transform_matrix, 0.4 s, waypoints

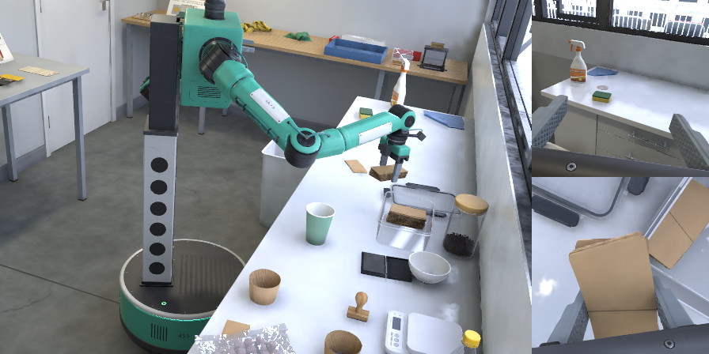R 666 -386 141, 0 0 -100, 32 -95 0, 61. L 255 553 328, 100 -5 -7, -6 -100 -8, 110. Base. Camera -22 -2029 920, 14 89 -44, 99 -11 10
right matrix: 0.948 0.319 -0.004 0.666 0.319 -0.948 -0.004 -0.386 -0.005 0.003 -1.000 0.141; gripper: 0.061
left matrix: 0.068 -0.057 0.996 0.255 -0.080 -0.995 -0.052 0.553 0.995 -0.076 -0.072 0.328; gripper: 0.110
base: 0.000 0.000 0.000

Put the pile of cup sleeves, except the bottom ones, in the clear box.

right matrix: 0.993 -0.114 -0.001 0.665 -0.114 -0.993 -0.006 -0.502 -0.001 0.006 -1.000 0.148; gripper: 0.050
left matrix: 0.067 -0.057 0.996 0.255 -0.079 -0.996 -0.051 0.553 0.995 -0.076 -0.071 0.328
